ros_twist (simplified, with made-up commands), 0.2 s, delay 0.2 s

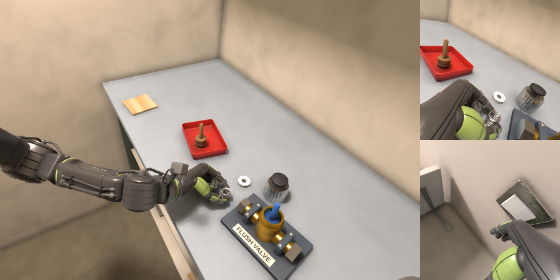R 589 -227 1211, 90 42 -7, 43 -87 25, 96, tips 15 -12 123, 21 106 124, 4 106 125, -13 107 122, -28 104 102. L 517 108 847, 67 -49 -56, -59 -81 0, 11, tips 15 -27 124, 16 -62 125, 7 -43 72, -10 -41 64, -21 -39 57. Camera 290 -188 1359, 37 64 -67, 89 -46 6

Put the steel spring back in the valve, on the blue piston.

right_twist: {linear: {x: 0.000, y: 0.000, z: 0.000}, angular: {x: 0.00, y: 0.00, z: 0.00}}
right_gripper: {position: 0.096}
right_thumb: {thumb_x: 0.000, thumb_y: 0.000, thumb_z: 0.000}
right_index: {index_x: 0.000, index_y: 0.000, index_z: 0.000}
right_middle: {middle_x: 0.000, middle_y: 0.000, middle_z: 0.000}
right_ring: {ring_x: 0.000, ring_y: 0.000, ring_z: 0.000}
right_little: {little_x: 0.000, little_y: 0.000, little_z: 0.000}
left_twist: {linear: {x: 0.004, y: -0.017, z: 0.122}, angular: {x: 0.00, y: 0.01, z: -0.13}}
left_gripper: {position: 0.000}
left_thumb: {thumb_x: 0.000, thumb_y: 0.000, thumb_z: 0.000}
left_index: {index_x: 0.000, index_y: -0.001, index_z: 0.005}
left_middle: {middle_x: 0.000, middle_y: 0.000, middle_z: -0.005}
left_ring: {ring_x: 0.000, ring_y: 0.000, ring_z: -0.007}
left_little: {little_x: 0.001, little_y: -0.003, little_z: -0.008}
